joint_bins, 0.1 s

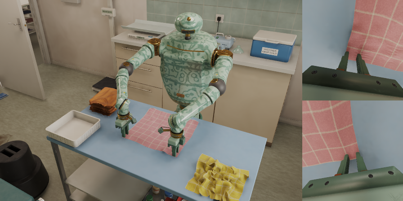R joints 90 12 -104 46 -110 86 -80, 625 -143 13, 0 0 -100, 100 0 0, 22. L joints 95 16 -115 49 -97 80 -81, 627 185 13, 0 -1 -100, -100 -2 0, 24. Torso joints 298. Base. Camera 1613 612 1001, -74 -43 -52, -49 87 -2

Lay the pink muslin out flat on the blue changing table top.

128 128 128 128 128 128 128 50 128 128 128 128 128 128 128 56 128 128 128 128
